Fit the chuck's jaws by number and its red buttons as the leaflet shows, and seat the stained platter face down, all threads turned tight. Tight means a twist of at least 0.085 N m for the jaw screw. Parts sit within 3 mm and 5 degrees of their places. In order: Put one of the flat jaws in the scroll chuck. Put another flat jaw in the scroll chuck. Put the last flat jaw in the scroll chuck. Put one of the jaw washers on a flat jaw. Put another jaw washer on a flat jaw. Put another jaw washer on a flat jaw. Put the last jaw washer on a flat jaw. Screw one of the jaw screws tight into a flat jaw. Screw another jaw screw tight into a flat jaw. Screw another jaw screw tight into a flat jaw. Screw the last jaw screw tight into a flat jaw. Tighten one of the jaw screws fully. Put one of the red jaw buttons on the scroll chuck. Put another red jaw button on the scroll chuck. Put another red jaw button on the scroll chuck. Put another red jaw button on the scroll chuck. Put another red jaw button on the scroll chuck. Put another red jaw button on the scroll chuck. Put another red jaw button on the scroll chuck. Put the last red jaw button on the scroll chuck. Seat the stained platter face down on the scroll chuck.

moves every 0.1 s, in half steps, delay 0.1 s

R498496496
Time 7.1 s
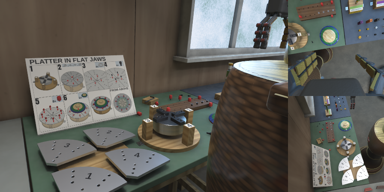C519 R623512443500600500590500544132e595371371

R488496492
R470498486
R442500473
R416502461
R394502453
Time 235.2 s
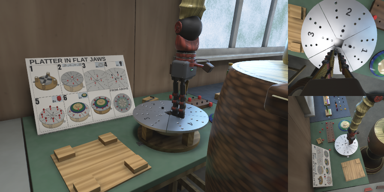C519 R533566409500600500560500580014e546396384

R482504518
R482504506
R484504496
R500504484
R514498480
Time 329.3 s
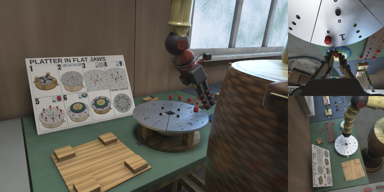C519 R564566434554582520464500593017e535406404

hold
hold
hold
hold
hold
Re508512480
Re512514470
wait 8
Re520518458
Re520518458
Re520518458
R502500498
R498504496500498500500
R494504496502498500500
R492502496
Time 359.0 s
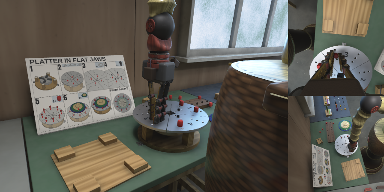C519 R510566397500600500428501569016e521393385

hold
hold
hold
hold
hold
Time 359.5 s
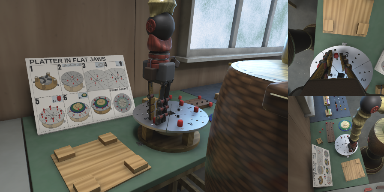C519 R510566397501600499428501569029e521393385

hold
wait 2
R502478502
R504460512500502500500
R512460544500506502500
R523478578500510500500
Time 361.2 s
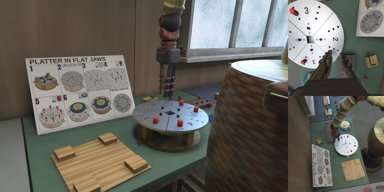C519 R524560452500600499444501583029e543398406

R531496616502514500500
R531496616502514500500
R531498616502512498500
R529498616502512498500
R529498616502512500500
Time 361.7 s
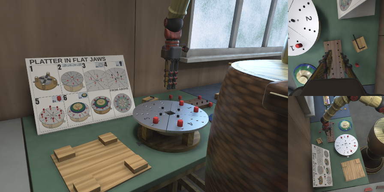C519 R532560482500600499454501589029e550410417

R529498616502514500500
R529504610502514500500
R525518600502512500500
R519544580504512500500
R513568558504512500500
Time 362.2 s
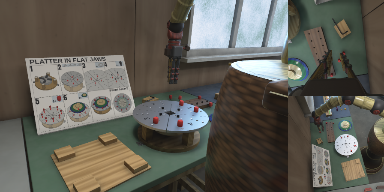C519 R539562510500600498464502593029e556429428

R510578538504512500500
R506574524504508500500
R502554510
R500536500502502500500
R498514496
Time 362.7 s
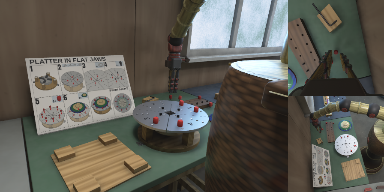C519 R542579521500600498472501596029e557452434

hold
hold
hold
hold
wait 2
R496496496
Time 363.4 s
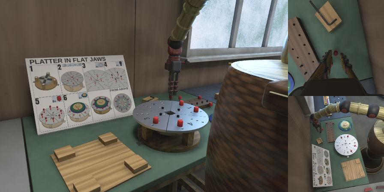C519 R541581521500600499472501596029e557454434

R496494494
hold
hold
hold
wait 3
R500508496502500500500
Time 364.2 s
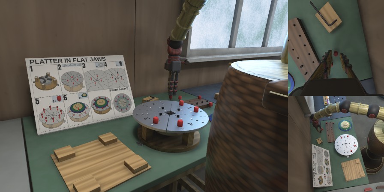C519 R541581521500600499472501596029e557454434

R500518496
R500524494502500500500
R500516496
R500508496
hold
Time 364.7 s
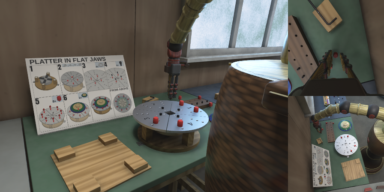C519 R541586521500600500472500596029e557457434

R498496496
R498496494500500500486
hold
R500496496
hold
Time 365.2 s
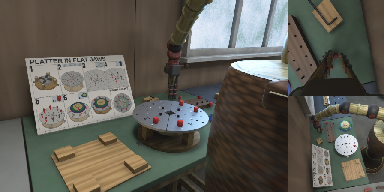C519 R541586521500600500472500596029e557457434

hold
hold
hold
hold
hold
R500496496502500500497
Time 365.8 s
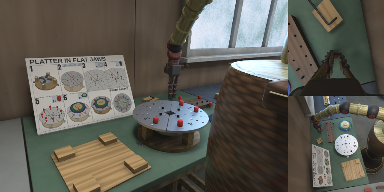C519 R541586521500600500472500596017e557457434

hold
hold
hold
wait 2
R500476496
R500452494
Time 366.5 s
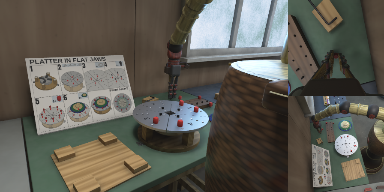C519 R541586521500600501472499596016e557457434

R500420486500498500500
R500402470
R500390460498496500500
R501392450498496500500
R503414436498494498500
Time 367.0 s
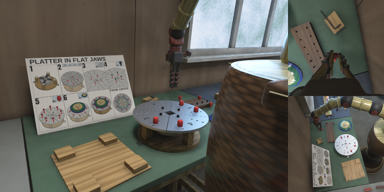C519 R541566515500600501470499596016e557437431

R503438420
R505468398498496500500
R505484384498496500500
R507494376498494500500
R505496376
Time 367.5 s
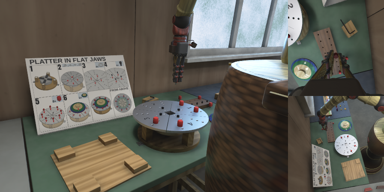C519 R542556492500600501467499594016e557412420

R505496378498496500500
R505498378496496500500
R507496380496496500500
R507496378498496500500
R507496378498494500500
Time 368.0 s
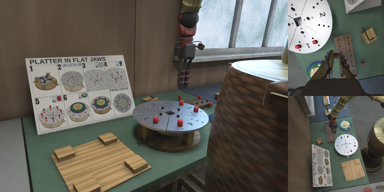C519 R544556463500600500464500593016e557398409

R507496376
R507496378498496498500
R507498378498496498500
R505498380498494500500
R507498380
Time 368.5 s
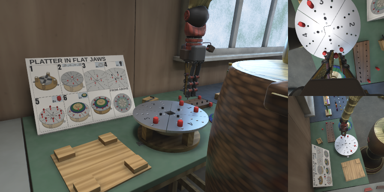C519 R545555432501600501460500592016e555388398

R507496382498496500500
R509498386498496500500
R507508408498496500500
R505520436
R504528468498498500500
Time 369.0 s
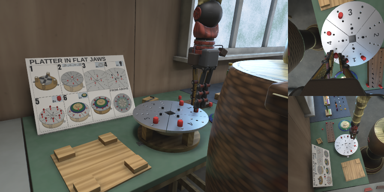C519 R546557406500600500457500590016e553384390

R504526488
R502516498
R502504498
hold
hold
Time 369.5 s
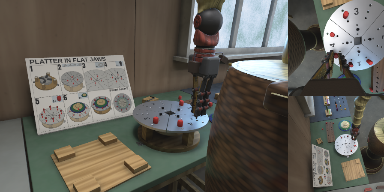C519 R546562404500600499456501590016e550388393

hold
hold
R502498500
R504498502
R504498502
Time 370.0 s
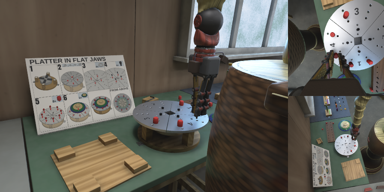C519 R546561404500600499456501590016e550388393

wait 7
R502498498
hold
hold
R504502500
R506506500
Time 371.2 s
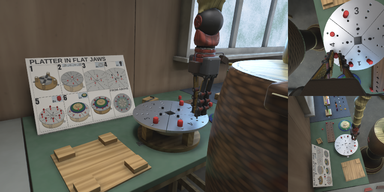C519 R547562404500600499456501590016e551389393

R506510500
R504514498
R502516498
R502514498
R502506498
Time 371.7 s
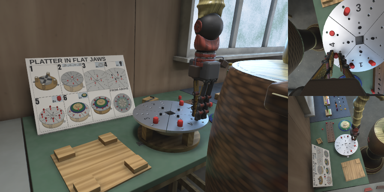C519 R547566404500600499456501590016e550392396

hold
R502498498
hold
hold
R502498498500500500512
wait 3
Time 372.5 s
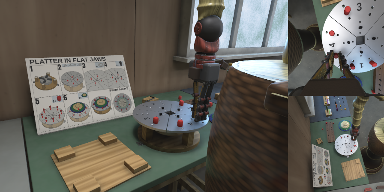C519 R547566404500600500456501590016e550393397

hold
hold
hold
hold
R502476500
R502458506e514468468
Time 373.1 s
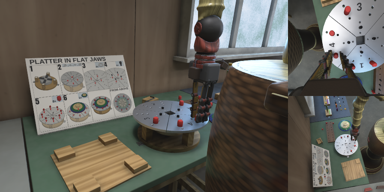C519 R547566404500600499456501590029e550393397

R504454536500504500500
R507470568500506500500
R507482604500508500500
R507494620498508500500
R509498624500510500500
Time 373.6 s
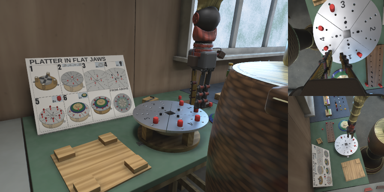C519 R548559419500600499460501591028e555388394

R511498622500510500500
R511496618502510500500
R509496620502510500500
R507498620502510500500
R507498622502510500500
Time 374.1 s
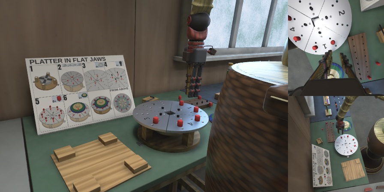C519 R550559450500600498468501595029e560395404

R507498622502510500500
R509496622502510500500
R509496620502508500500
R507496620504508500500
R507498620502510500500
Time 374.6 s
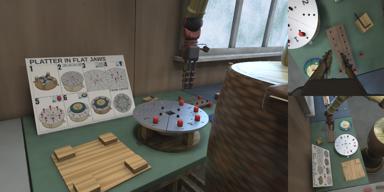C519 R552559481500600498475502597029e563406415

R507498620502510500500
R507508614502510498500
R505522602504510498500
R503550580504510500500
R503572560504510500500
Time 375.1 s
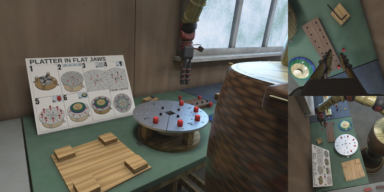C519 R554562510500600498484502599028e564426427

R502582538502508500500
R500574526504506500500
R498554512
R498536500
R498516496
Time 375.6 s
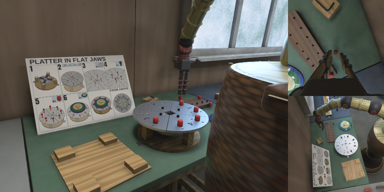C519 R555580519500600499489501599028e565448433

hold
hold
hold
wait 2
R498496494
R496494494
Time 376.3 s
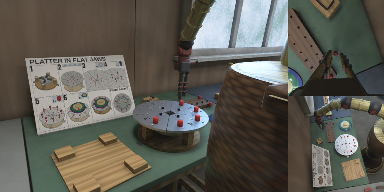C519 R555582519500600500489500599028e564450433

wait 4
R500496496
hold
hold
hold
R500506498
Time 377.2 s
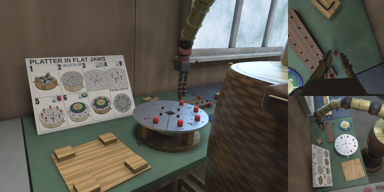C519 R554581518500600500489500599028e564449433

R500518498500502500500
R500524496
R500518496
R500506496
hold
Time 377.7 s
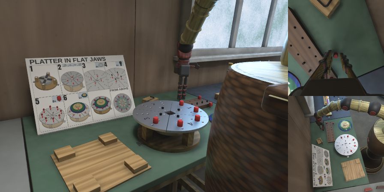C519 R555586518500600499490501599029e564453434

hold
R498496496502500500486
hold
hold
hold
